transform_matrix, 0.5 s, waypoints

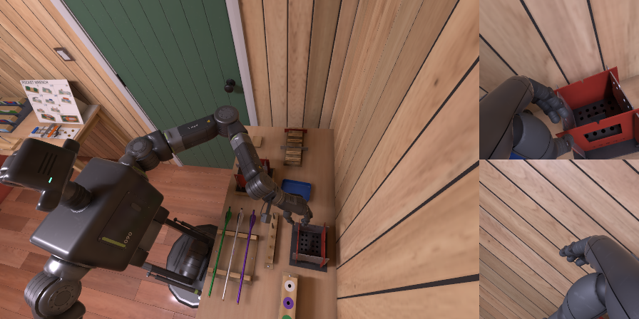R 411 -195 451, 17 98 11, 96 -19 19, 96, tips 15 -12 123, 21 106 124, 4 106 125, -13 107 122, -28 104 102. L 568 209 158, 14 -19 -97, -96 -28 -8, 22, tips 15 -29 124, 23 -65 125, 7 -65 125, -10 -41 63, -21 -39 57. Base. Camera 590 -54 981, -32 47 -82, 93 33 -17
right matrix: -0.209 0.964 0.166 0.411 -0.074 -0.185 0.980 -0.195 0.975 0.192 0.110 0.451; gripper: 0.096; thumb: 0.015 -0.012 0.123; index: 0.021 0.106 0.124; middle: 0.004 0.106 0.125; ring: -0.013 0.107 0.122; little: -0.028 0.104 0.102
left matrix: 0.258 -0.956 0.143 0.568 -0.940 -0.282 -0.193 0.209 0.225 -0.085 -0.971 0.158; gripper: 0.022; thumb: 0.015 -0.029 0.124; index: 0.023 -0.065 0.125; middle: 0.007 -0.065 0.125; ring: -0.010 -0.041 0.063; little: -0.021 -0.039 0.057
base: 0.000 0.000 0.000

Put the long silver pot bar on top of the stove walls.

right matrix: -0.210 0.963 0.167 0.410 -0.074 -0.186 0.980 -0.194 0.975 0.193 0.110 0.452
left matrix: 0.772 -0.622 0.130 0.516 -0.624 -0.781 -0.035 0.386 0.124 -0.054 -0.991 0.165; index: 0.023 -0.066 0.125; ring: -0.010 -0.041 0.066; little: -0.021 -0.039 0.059
